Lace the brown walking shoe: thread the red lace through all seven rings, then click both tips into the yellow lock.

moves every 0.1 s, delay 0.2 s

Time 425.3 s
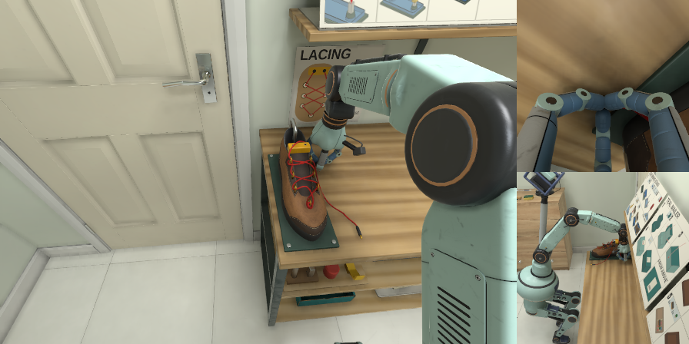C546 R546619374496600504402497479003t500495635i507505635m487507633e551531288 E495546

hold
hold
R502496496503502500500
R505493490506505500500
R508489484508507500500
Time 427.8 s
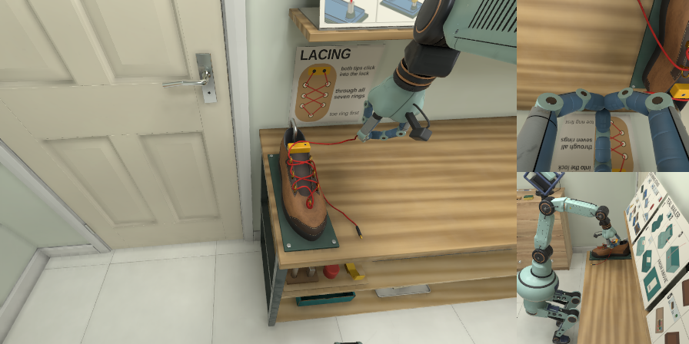C546 R564579356497597526408487538003t500495635i507505635m487507633e553511253 E495546

R504499494500503500500
R509498488499507501500
R514497481497511502500
R515499480496512503500
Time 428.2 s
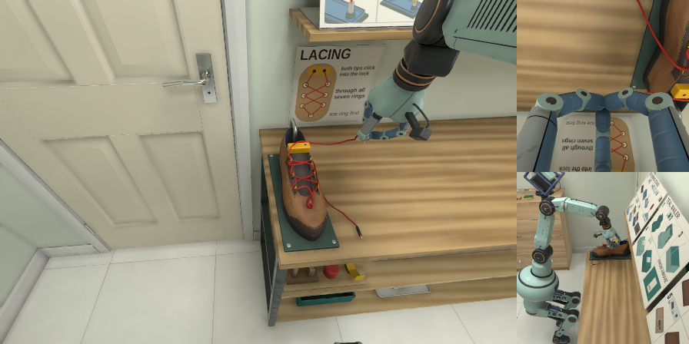C546 R565579355498597525409488539003t500495635i507505635m487507633e553511253 E495546

R513505486496511502500
R509512496496509501500
R504519508496506501500
R500524516497502500500
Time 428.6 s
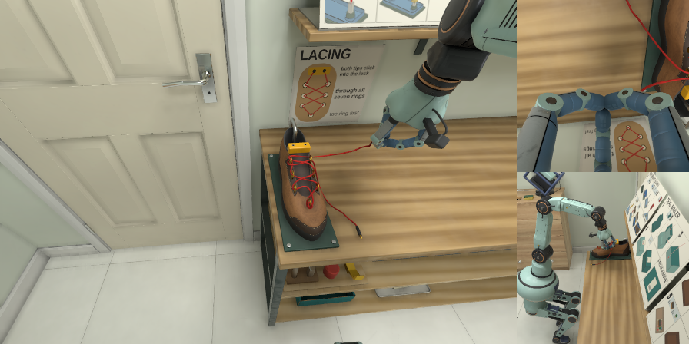C546 R571579348498598521417487554003t500495635i507505635m487507633e553510249 E495546

R498527519497500499500
R496529518497500500500
R494531515497500500500
R493532510497500500500
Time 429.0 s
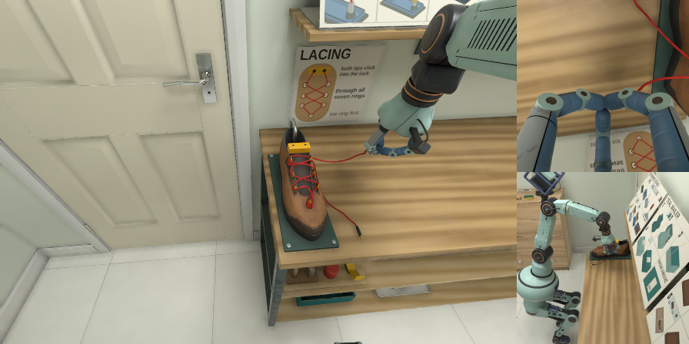C546 R571589353499599516420490559003t500495635i507505635m487507633e555513258 E495546

R492533506496500500500
R491534505496500499500
R491534505496500499500
R491533504496500500500
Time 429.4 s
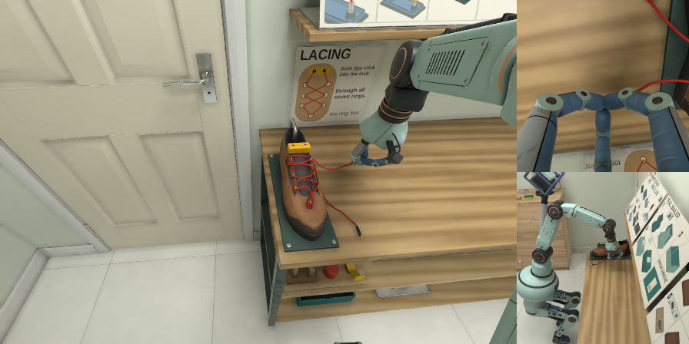C546 R568603357499599511420493559003t500495635i507505635m487507633e556517268 E495546

R493528502497500500500
R495521501
R496514500
R498509500500500500500
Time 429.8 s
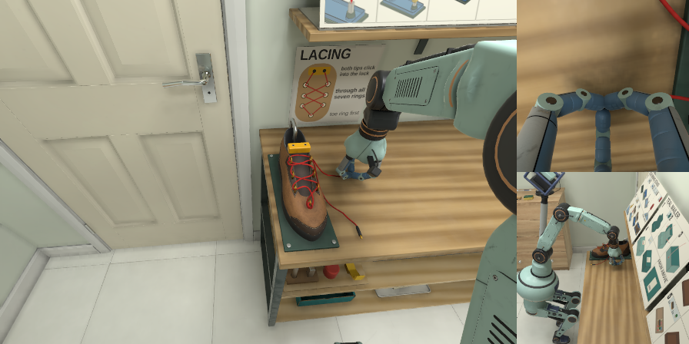C546 R565617359500600505420497560003t500495635i507505635m487507633e556521275 E495546

R499505500
hold
hold
hold
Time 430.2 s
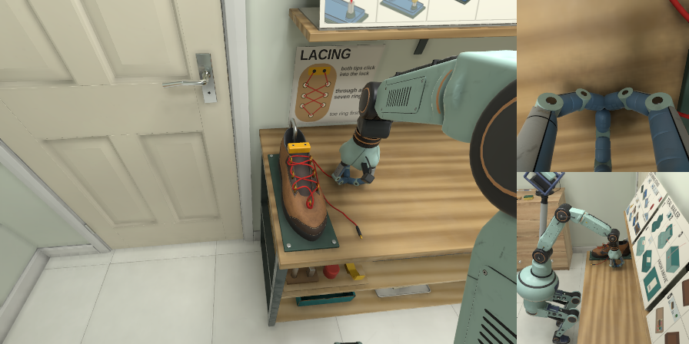C546 R564621359500600504420497560003t500495635i507505635m487507633e555522277 E495546

Rt500506495i492494494m507496496
Rt500499496i498498495m503498497
Rt500492497i505502497m500500499
Rt500489498i507504498m498501499
Rt500490500i507504500
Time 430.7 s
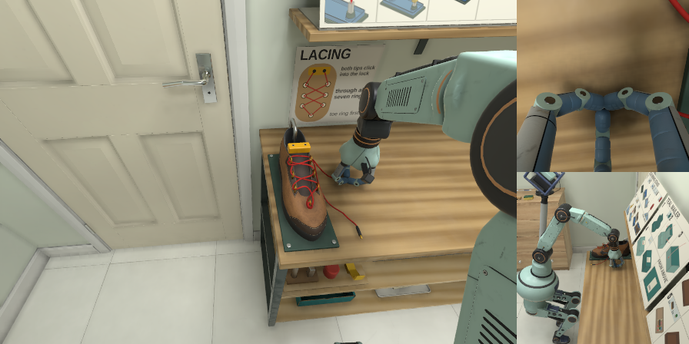C546 R564622359500600504420497560003t500493634i507504634m487507633e555522277 E495546

hold
Rt500499500
hold
hold
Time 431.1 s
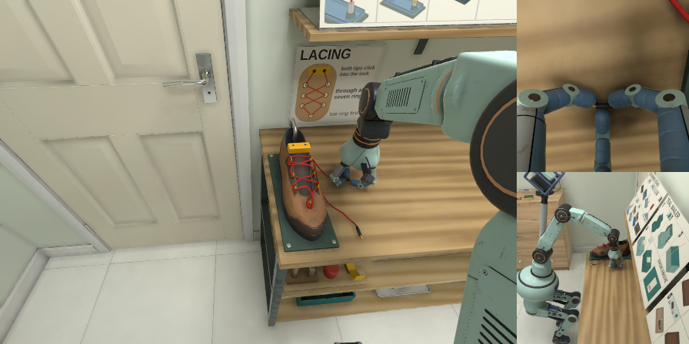C546 R563622359500600504420497560017t500482633i514508633m486508632e555522277 E495546

hold
hold
R500496500499498499500
R500493501498496497500
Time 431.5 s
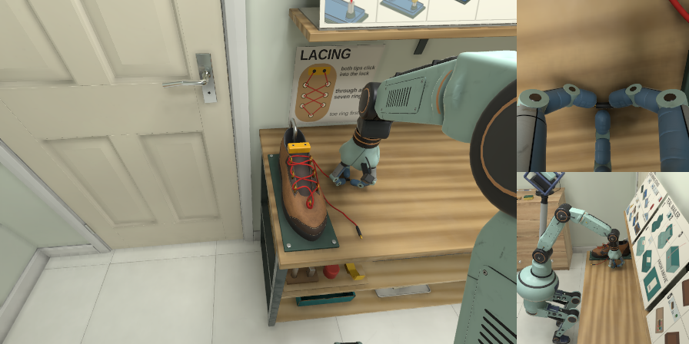C546 R564622359500600504420497560017t500483633i514508633m486508632e555522277 E495546

R499494501496492492500
R498497501494488488500
R498498502494486487500
R498499502494486487500
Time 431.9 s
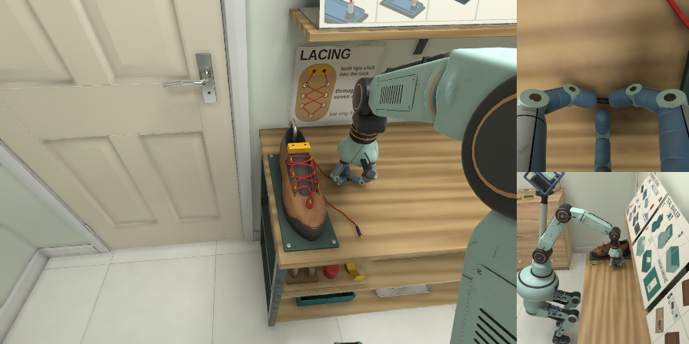C546 R563619359508600500415507552017t500483633i515508633m486508632e554523278 E495546

R498500502494487487500
R498500501494487487500
R498500501494486487500
R498500501494486487500
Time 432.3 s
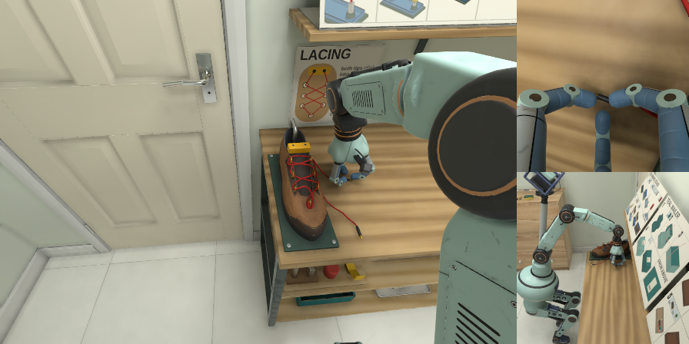C546 R563619360527596495409528532017t500483633i515508633m486508632e551525281 E495546

R499503501495489489500
R499505501496492491500
R500506501497495495500
R499505500
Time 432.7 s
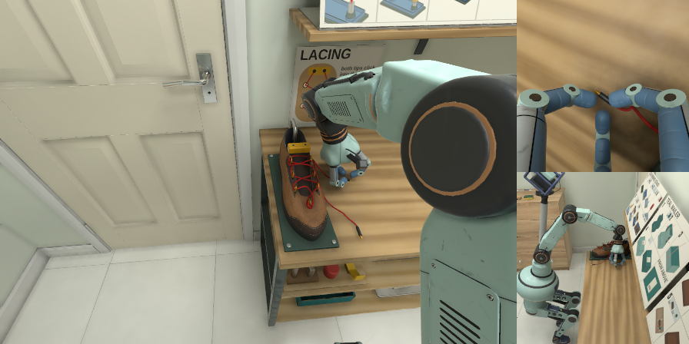C546 R563619360544589494412545513017t500483633i515508633m486508632e547528284 E495546

R500504500
hold
Ri500501500
Rm500501501
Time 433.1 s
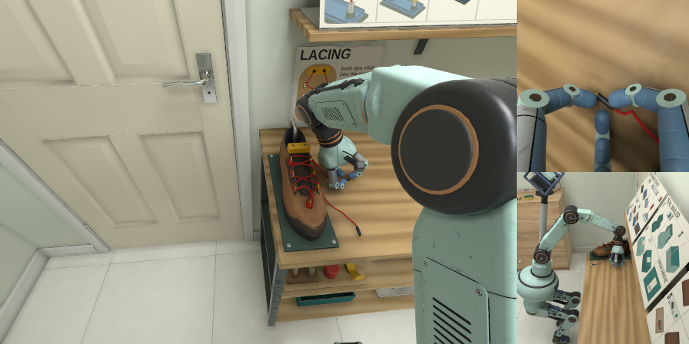C546 R563621360547588494412547509017t500483633i514507632m486508632e546529285 E495546

hold
hold
Rt500501500i499501500m501501501
Rt500505500i496498501m504499501
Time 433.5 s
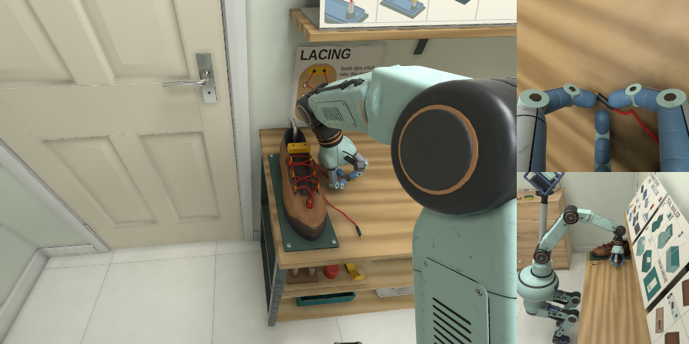C546 R563621360547588494412547509016t500483633i514508632m486507632e546529285 E495546

hold
R501500499t500505500i496498500m504498500
Rt500505500i495498500m504498500
R500500500t500505500i495498500m504498500
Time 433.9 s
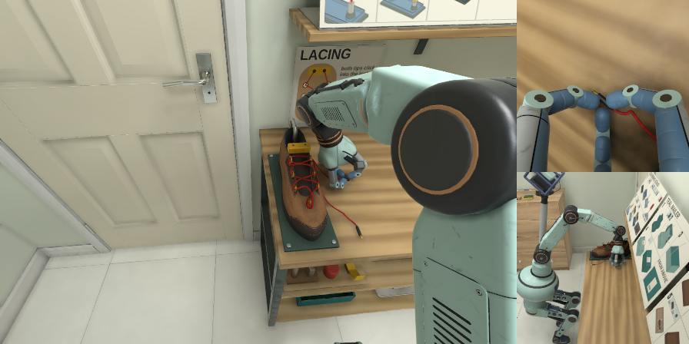C546 R563621360547588494412547509009t500488633i511506633m489506633e546529285 E495546

Rt500505500i499500500m500501500
Rt500503500i498499499m502500499
R500501500t500502498i494497495m506497496
Rt500504495i489494491m510494492
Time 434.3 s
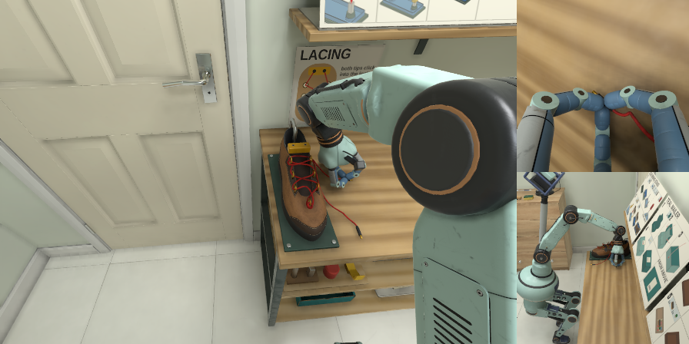C546 R563621360547588494412547509004t500493633i510505634m490505634e546529285 E495546

Rt500506494i486492488m513493489
Ri486493489m513494490
Rt500505497
hold
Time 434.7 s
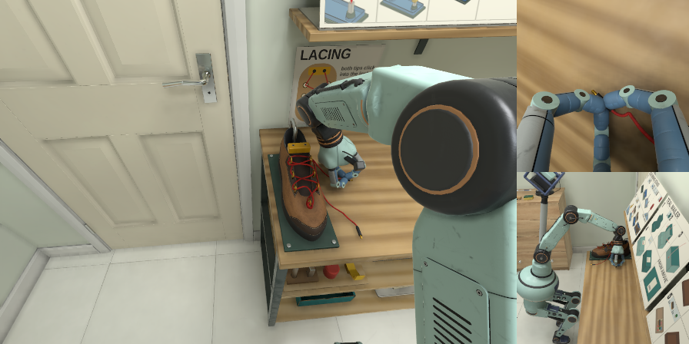C546 R563621360547588494412547509001t500495630i510504633m490504633e546529285 E495546

hold
hold
hold
hold
R500498500
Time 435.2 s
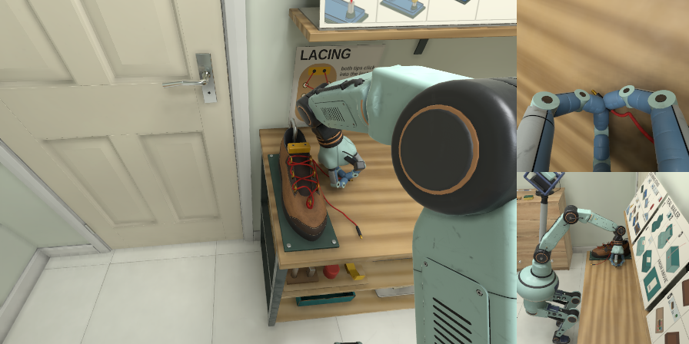C546 R563621360547588494412547509001t500495630i509504633m490503633e546529285 E495546

R500495500501500500500
R500492499503502502500
R499491498506504506500
R497491497510508511500
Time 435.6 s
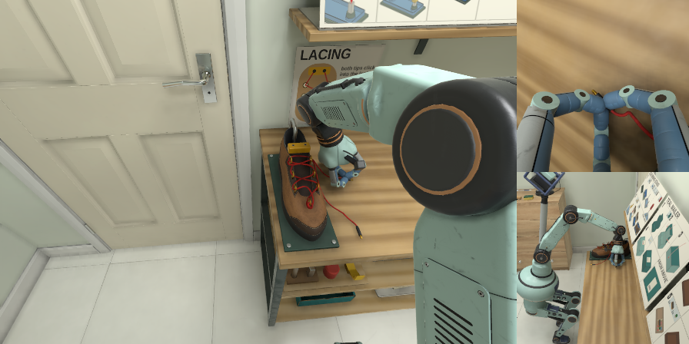C546 R563620360547588495412547510001t500495630i509504633m490503633e546529285 E495546

R496491495515511516500
R495489494517513519500
R494483492516513518500
R491468487512513515500
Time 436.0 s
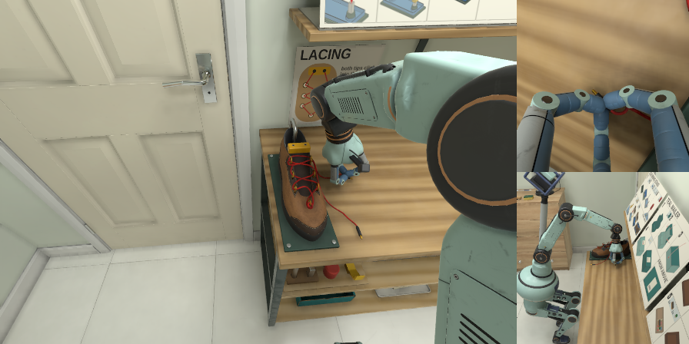C546 R561616359533594504408531526001t500495630i509504633m490503633e549522276 E495546

R488452482508512512500
R486443480505511510500
R484442480503511510500
R480444482503513510500
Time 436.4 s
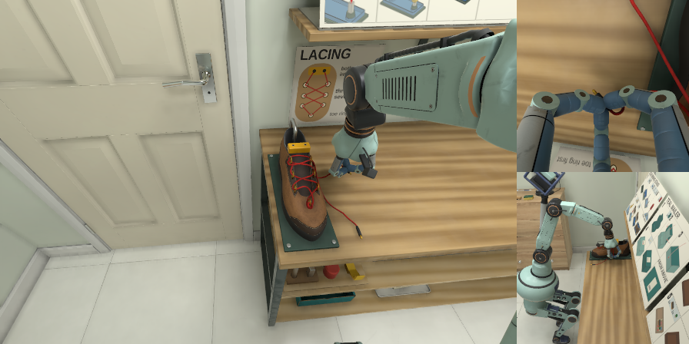C546 R557603354513597518412503546001t500495630i509504633m490503633e552514260 E495546

R476445483503516510500
R468449485503519510500
R462453488503522510500
R457458491503525510500
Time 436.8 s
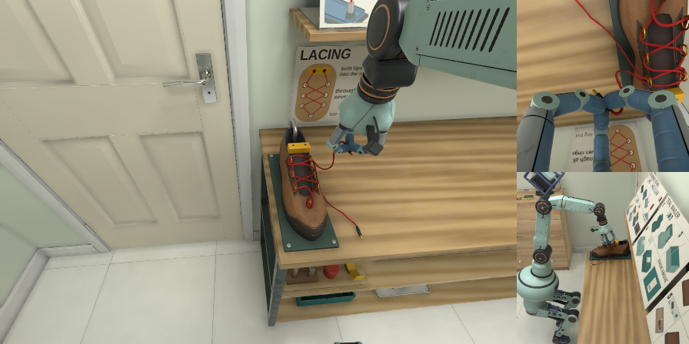C546 R548578346503597523423487563001t500495630i509504633m490503633e553509245 E495546

R455463493504526510500
R455471495504527510500
R458479497504527509500
R463492501505527507500
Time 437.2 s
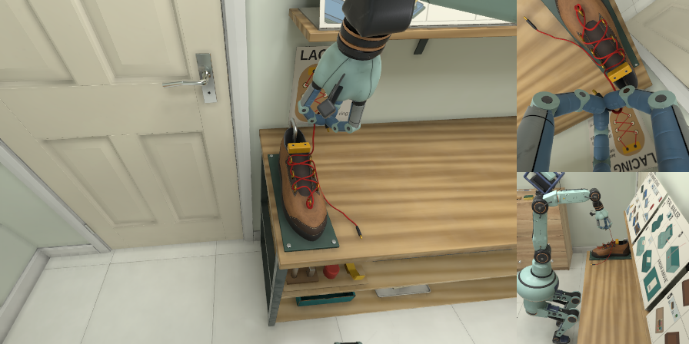C546 R530559342498596529453473584001t500495630i509504633m490503633e555508240 E495546

R468504503505527506500
R471514505506528505500
R474520507507528504500
R479525509509526502500
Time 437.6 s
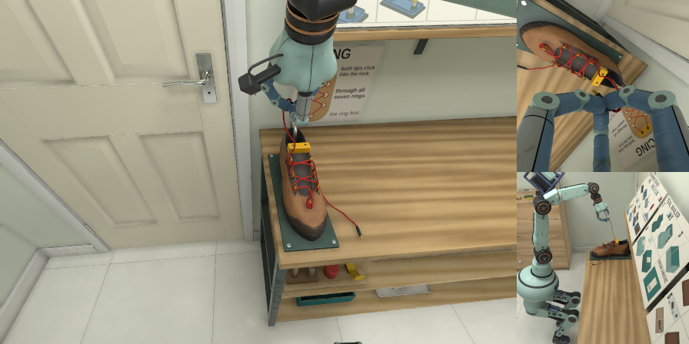C546 R514555342501593536494464593001t500495630i509504633m490503633e555509243 E495546

R486527512511524501500
R500526514513518498500m514496491
R512524516514511495500
R520520516514504494500
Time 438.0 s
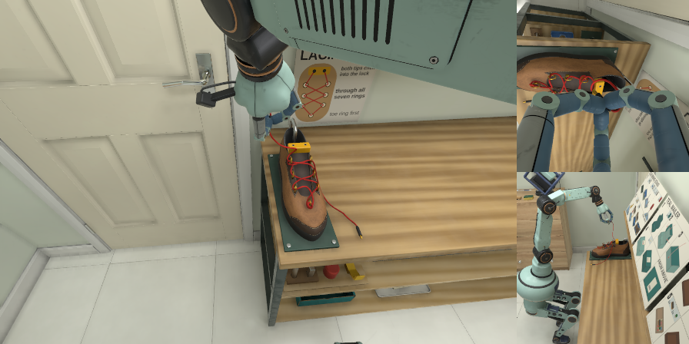C546 R505565346514588545530453583001t500495630i509504633m490503633e551510249 E495546

R524517516513501493500
R525517516513501492500
R524517515513501492500
R520514513511500493500t500506497m513494490
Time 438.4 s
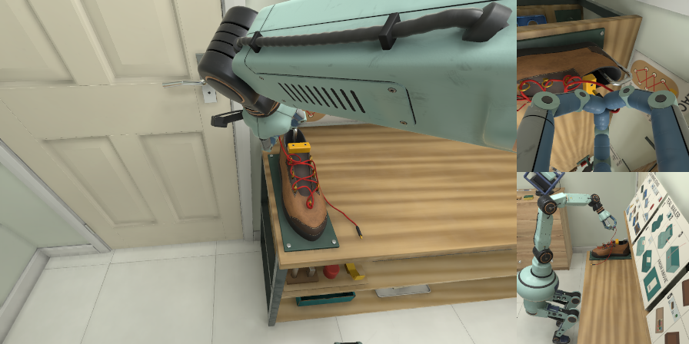C546 R513574353526576560533435568001t500495630i509504633m491504633e551510249 E495546

R516510509508500495500
R509505505
R503501501502500499500
R501500500
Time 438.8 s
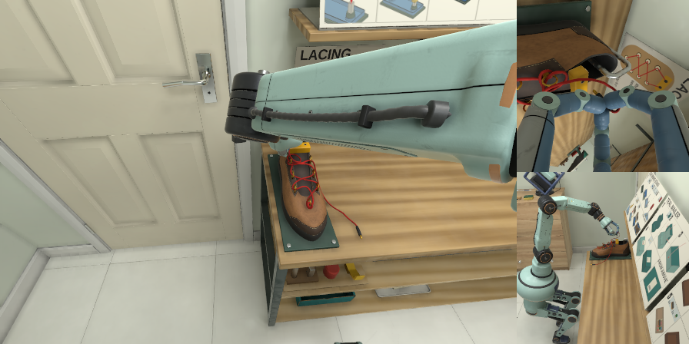C546 R521580359533563571527422557001t500495630i509504634m491504633e551510250 E495546

hold
hold
hold
hold
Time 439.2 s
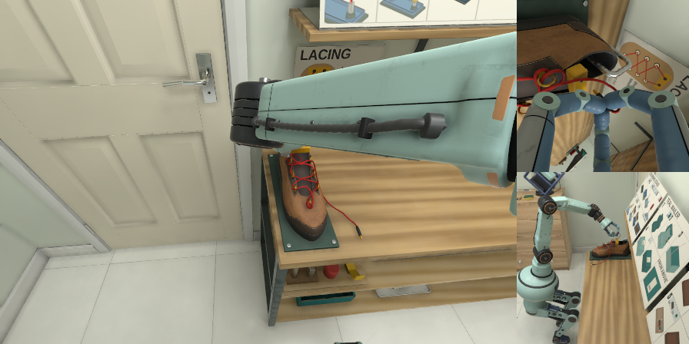C546 R522580360533561572526421555001t500495630i509504634m491504633e551510250 E495546

R499504500498503498500
R498509499496506497500
R498510500496506497500
R500509500497505498500
R500507500
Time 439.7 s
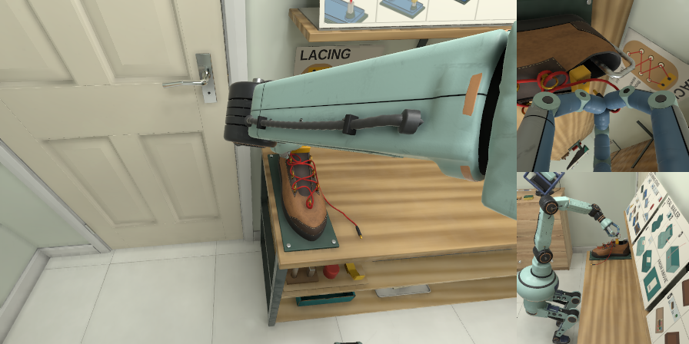C546 R522582359538562569527422556001t500495630i509504634m491504633e549511252 E495546

R500506500
hold
hold
hold
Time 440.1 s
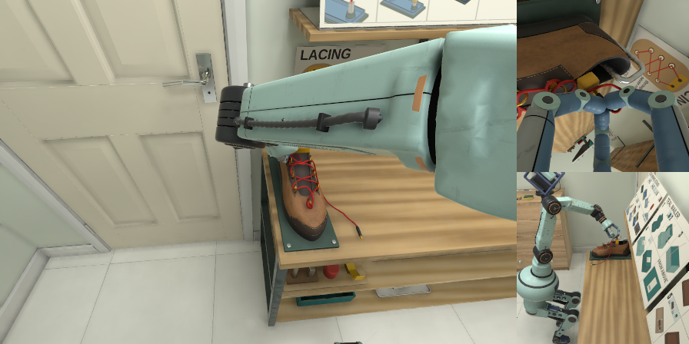C546 R522585359542563565528423557001t500495630i509505634m491504633e547512255 E495546

R500502500t500507495i484491487m516492487
R500503500t500509493i481490483m518491484
R500504500t500510493m519490484
R500505500i481489483m519490483
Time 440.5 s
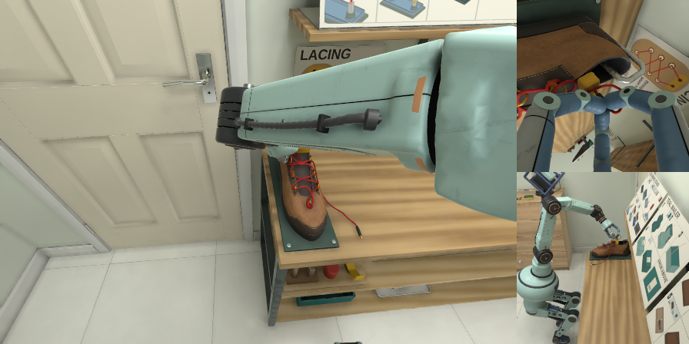C546 R522585359542563565528423557001t500495630i509505634m491504633e547512255 E495546

R500506500
R500507500
R500508500
R500508501
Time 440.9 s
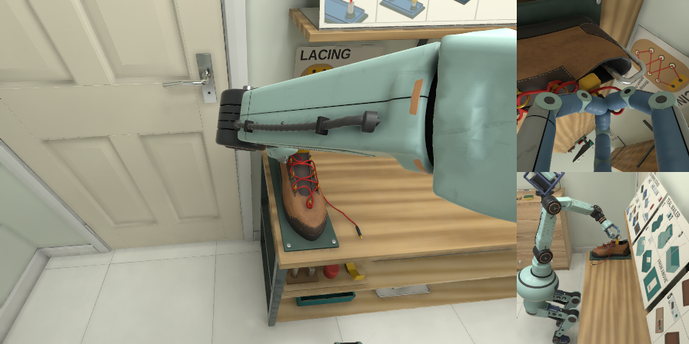C546 R522585359542563566528423557000t500497629i509506634m491505633e546512256 E495546

R500508501
hold
hold
R501505501
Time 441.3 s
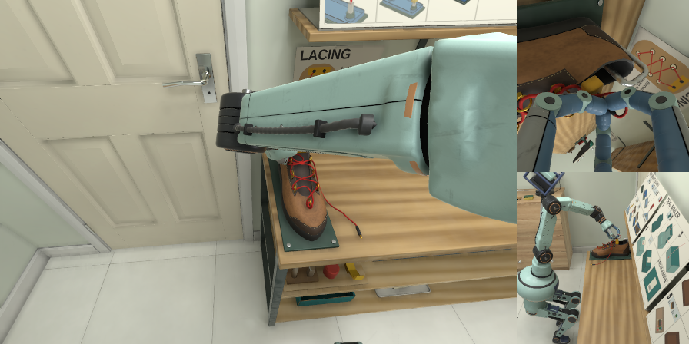C546 R521587359542563566528423557000t500497629i509506634m491506633e546513256 E495546

hold
hold
hold
hold
R501504502
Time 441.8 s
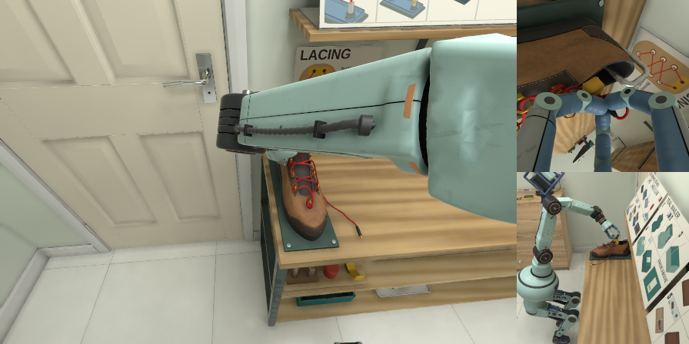C546 R521587359542563566528423557000t500497629i509506634m491505633e546513256 E495546

R500504502
hold
R500504501
R500504500
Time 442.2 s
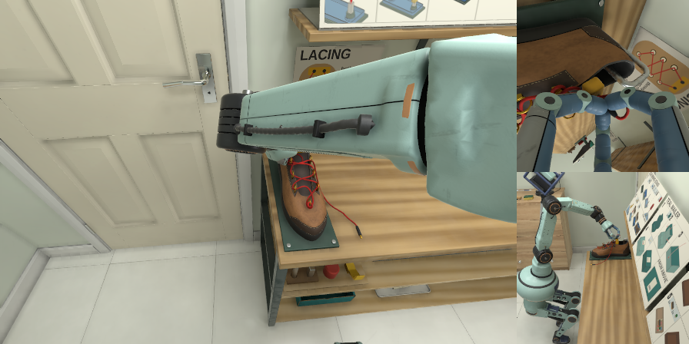C546 R521587359542563565528423557000t500497630i509506634m491505633e546513256 E495546

Ri481488483
R500504500
R501504500
R501504500
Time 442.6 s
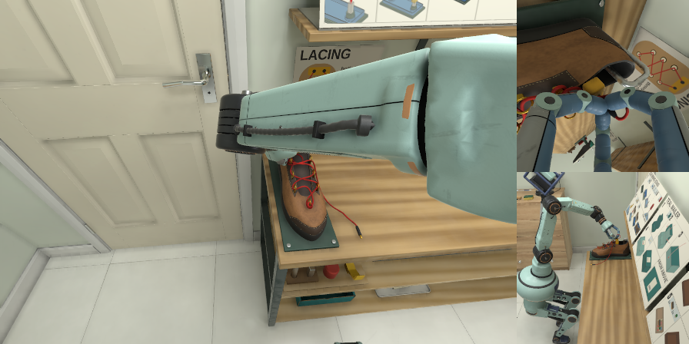C546 R521587359542563565528423557000t500497630i509506633m491505633e546513256 E495546

R502504500
Rm519489483
R502504501
R502504502
